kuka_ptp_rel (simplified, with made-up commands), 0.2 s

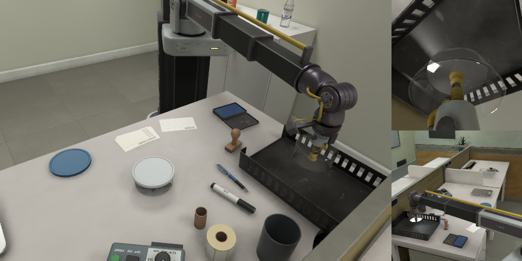R joints -16 89 216 196 0 -89 -87, 909 244 90, 0 0 -100, -97 -22 0, 0. Torso joints 541. Camera 1437 -188 599, -79 15 -60, 14 99 6

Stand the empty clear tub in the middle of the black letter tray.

PTP_REL {A1 -0.55, A2 -2.17, A3 1.6, A4 1.8, A5 -0.01, A6 2.17, A7 0.56}
